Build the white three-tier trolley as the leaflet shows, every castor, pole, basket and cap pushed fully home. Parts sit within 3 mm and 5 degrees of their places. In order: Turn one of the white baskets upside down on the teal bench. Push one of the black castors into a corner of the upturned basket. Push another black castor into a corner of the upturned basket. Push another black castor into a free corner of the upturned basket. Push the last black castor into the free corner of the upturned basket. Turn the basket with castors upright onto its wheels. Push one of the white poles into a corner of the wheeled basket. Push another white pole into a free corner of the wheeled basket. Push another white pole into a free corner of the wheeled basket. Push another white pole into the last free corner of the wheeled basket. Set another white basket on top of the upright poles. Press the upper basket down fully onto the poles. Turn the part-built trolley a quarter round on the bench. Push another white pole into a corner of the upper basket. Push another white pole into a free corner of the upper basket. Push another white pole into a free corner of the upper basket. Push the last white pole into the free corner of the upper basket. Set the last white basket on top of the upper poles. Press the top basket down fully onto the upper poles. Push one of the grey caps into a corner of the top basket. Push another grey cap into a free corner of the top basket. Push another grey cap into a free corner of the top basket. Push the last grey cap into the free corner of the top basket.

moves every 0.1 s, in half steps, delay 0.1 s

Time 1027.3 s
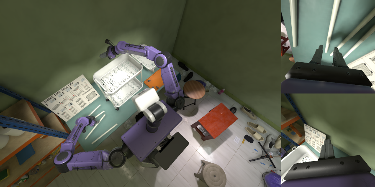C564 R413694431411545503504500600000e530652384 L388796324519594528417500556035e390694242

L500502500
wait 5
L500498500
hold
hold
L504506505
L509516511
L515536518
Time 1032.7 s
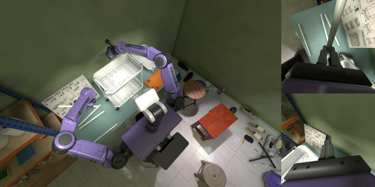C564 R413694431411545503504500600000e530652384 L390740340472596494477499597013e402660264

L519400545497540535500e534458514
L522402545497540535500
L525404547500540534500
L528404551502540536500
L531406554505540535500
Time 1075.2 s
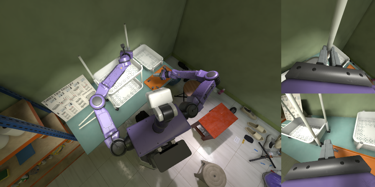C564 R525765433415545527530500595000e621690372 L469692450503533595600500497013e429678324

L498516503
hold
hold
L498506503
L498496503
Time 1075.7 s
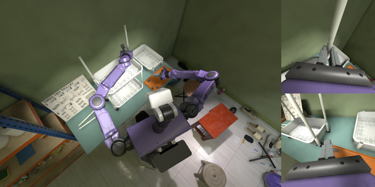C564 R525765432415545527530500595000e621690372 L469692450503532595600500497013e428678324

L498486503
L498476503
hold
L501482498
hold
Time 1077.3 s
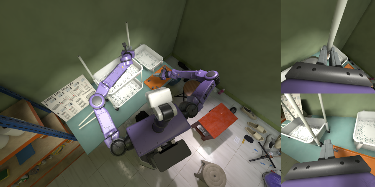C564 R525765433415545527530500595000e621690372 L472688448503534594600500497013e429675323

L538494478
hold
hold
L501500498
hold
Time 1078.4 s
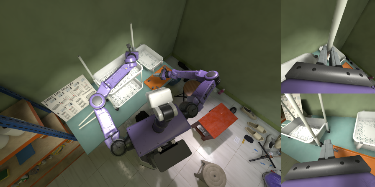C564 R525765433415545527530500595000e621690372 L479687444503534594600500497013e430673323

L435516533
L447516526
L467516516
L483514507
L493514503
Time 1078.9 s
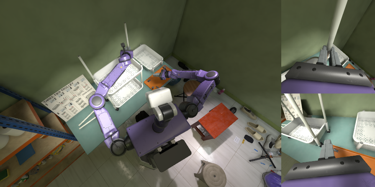C564 R525765433415545527530500595000e621690372 L469690449503534594600500497013e429676323

L498518499e494514501
L498518499
L498518499
hold
hold
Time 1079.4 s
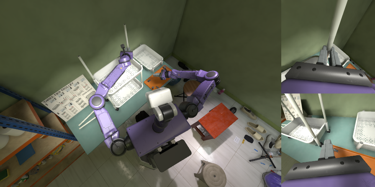C564 R525765433415545527530500595000e621690372 L468693450503534594600500497013e428678324

hold
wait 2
L500506500
L500512500
L500522500
L500532500
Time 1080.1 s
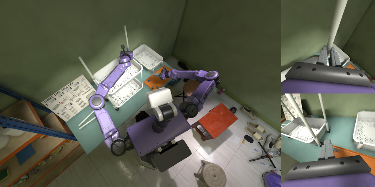C564 R525765433415545527530500595000e621690372 L469694450503534594600500497013e428678324

L500538503
L498544506
L499546509
L499546509
L499544509
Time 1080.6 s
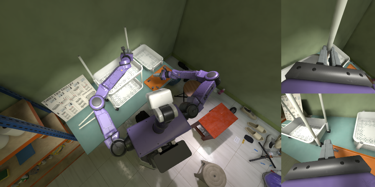C564 R525765432415545527530500595000e621690372 L469696449503532595600500497013e427680324

hold
hold
hold
hold
hold
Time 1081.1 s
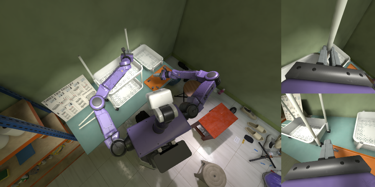C564 R525765432415545527530500595000e621690372 L469698449503532595600500497013e427681324

L498516506e502506504
L499506504
L498494503
L497484500
L498482499
hold
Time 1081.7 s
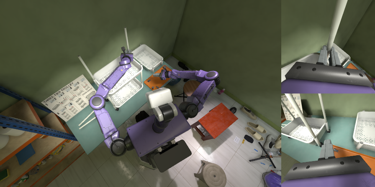C564 R525765433415545527530500595000e621690372 L469698450503534594600500497013e427680324

hold
hold
hold
hold
R500500500
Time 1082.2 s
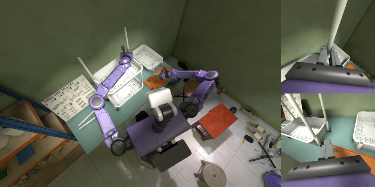C564 R525765433415545527530500595000e621690372 L469696449503534594600500497013e427679324

hold
hold
L501504498
L501512498502500501518
L500516500
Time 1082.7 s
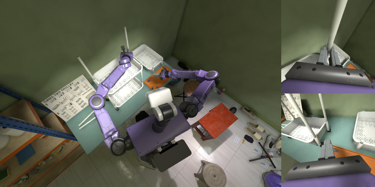C564 R525765433415545527530500595000e621690372 L469696449503534594600500497014e427679324

L501516498
hold
L498506499
L499502494
L499498484
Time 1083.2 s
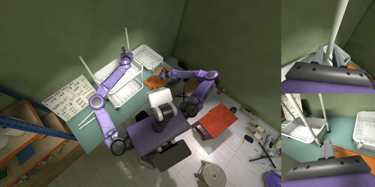C564 R525765433415545527530500595000e621690372 L469698449503534594600500497031e427680324

L499492463e471494479
L499486443e458490470
L497482434e454488465
L498482437e458488466
L497488456
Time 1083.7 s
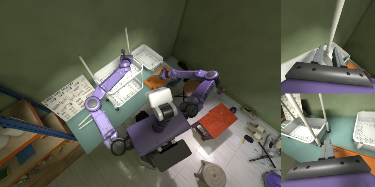C564 R525765433415545527530500595000e621690372 L468697442503534594600500497031e422679320

L500494476
hold
hold
hold
hold
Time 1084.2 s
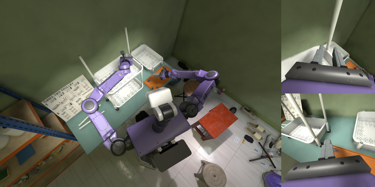C564 R525765433415545527530500595000e621690372 L468696438503534594600500497031e418678317

L496490495500498497505
L493480493498496496500
L485464482497490490500
L475450470495484487500
L460444450495478479500e475472466
L445444432493472475500e463474452
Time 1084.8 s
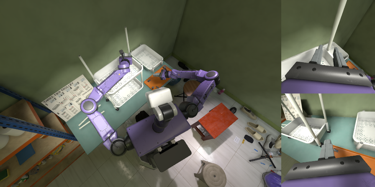C564 R525765433415545527530500595000e621690372 L467692436500535594600497501036e418675315

L429454413492468470500e451478438
L417464400490464469500e446478428
L408478391490462466500e443482418
L404490386487460466500e445484412
L403504385485460465500e447492409
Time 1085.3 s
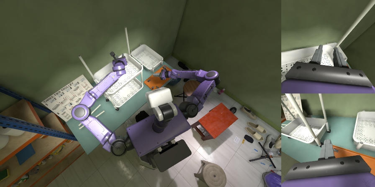C564 R525765433415545527530500595000e621690372 L454683420489540591596479521036e409671304

L401514384485458465500e450498408
L401526384485458465500e452506408
L401532386485458465500e456512406
L403540388484460467500e461518406
L405546389483460466500e465522407
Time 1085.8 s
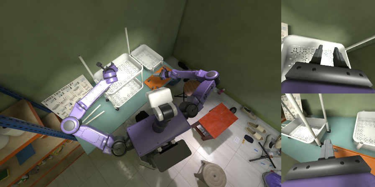C564 R525765433415545527530500595000e621690372 L438685401478550584582463544036e399671287

L405554392483460466500e470528408
L407560393481460465500e474532408
L409568397481460465500
L411572398481462465500
L413578402481462465500
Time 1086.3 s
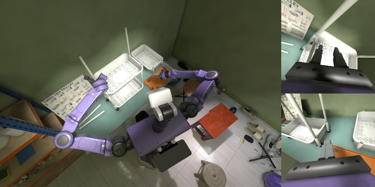C564 R525765433415545527530500595000e621690372 L420694381471564571559453566036e393676269

L416582404479462463500
L418586408479462463500
L420590412479464463500
L423596414480464462500
L426598418480464462500
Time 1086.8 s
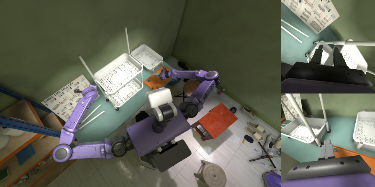C564 R525765433415545527530500595000e621690372 L403710361472579554526452584036e392684254

L429602423482464460500
L433604428483466461500
L435608432483466461500
L439610437483468461500
L442614440483466461500
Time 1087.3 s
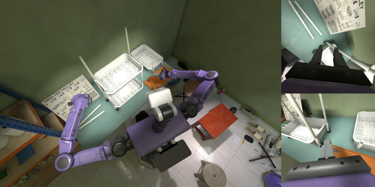C564 R525765433415545527530500595000e621690372 L389729347483590540495459591036e393692242

L446616445483466461500
L450618450484466460500
L452618454486466461500
L456622459486466461500
L459624464486466461500
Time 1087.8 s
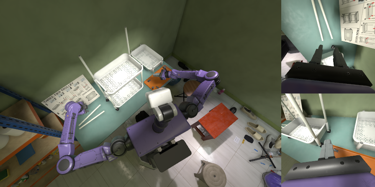C564 R525765433415545527530500595000e621690372 L379750337501596528466474590036e394696239

L462626471487466459500
L466626476489468460500
L469628481490470466500
Re499500502 L475628487492476473500e487518557
L480624493495482482500
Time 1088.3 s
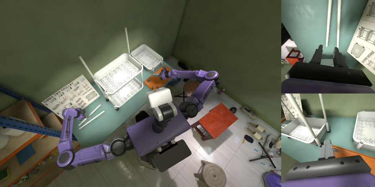C564 R525765433415545527530500595000e621690372 L372774331521595522443493582036e392697245

L488614499
L493590503
L499564504
hold
L502518501
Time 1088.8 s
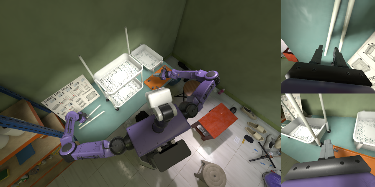C564 R525765433415545527530500595000e621690372 L370793331527594522437500578036e390701255

hold
L500502500
hold
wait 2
L510502507
L518508515
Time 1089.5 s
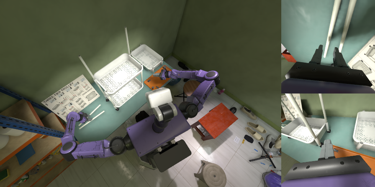C564 R525765433415545527530500595000e621690372 L370796331527594522437500578036e390701256

L535520527
L543534536
L545550534
L536560528
L525560520
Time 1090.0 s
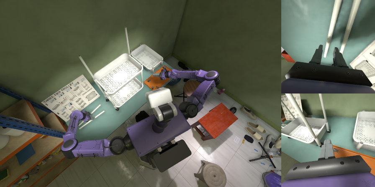C564 R525765433415545527530500595000e621690372 L375800335527594522437500578036e390702260

L517554514500500500500
L513542509
L510532507
L507520505
L503512502
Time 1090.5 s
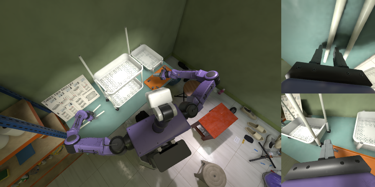C564 R525765433415545527530500595000e621690372 L379810338527594522437500578036e391706266

hold
hold
hold
L500502500500500500464
hold
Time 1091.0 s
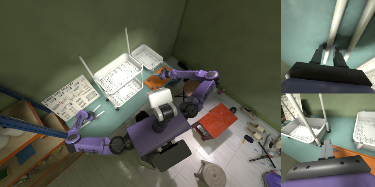C564 R525765433415545527530500595000e621690372 L380811339527594522437500578036e391706267

hold
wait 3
L500496500
L500486500
L500464500
L500436497
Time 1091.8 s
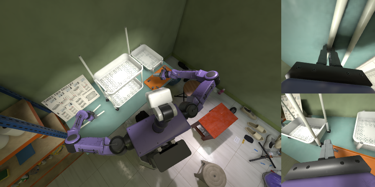C564 R525765433415545527530500595000e621690372 L380811339527594522437500578013e391706267

L502406497e496468453
L506384495e498464440
L514368490497504505500e501464430
L522362483494508508500
L534360480491518516500
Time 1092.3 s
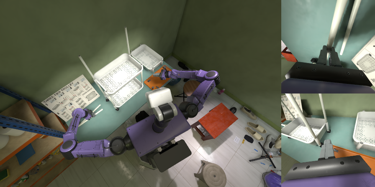C564 R525765433415545527530500595000e621689372 L381792338526594521437499578013e390700258

L543362477491526520500
L551368477491536523500
L555374480493542524500
L560378484493546524500
L565382487494548525500
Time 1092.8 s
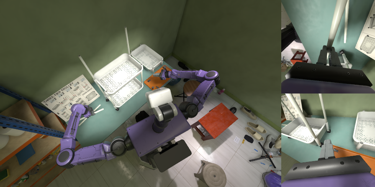C564 R525765433415545527530500595000e621689372 L389767334516598513453496588013e392696246

L570386491496548527500
L575388494499548526500
L579392499499548526500
L580394505500548524500
L582398509502548526500
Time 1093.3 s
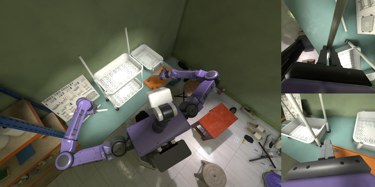C564 R525765433415545527530500595000e621689372 L402746333502600509483491598013e393693244

L583400514503550527500
L587404519503548527500
L589406523506548526500e500448556
L589410526506548526500
L590414532509548526500
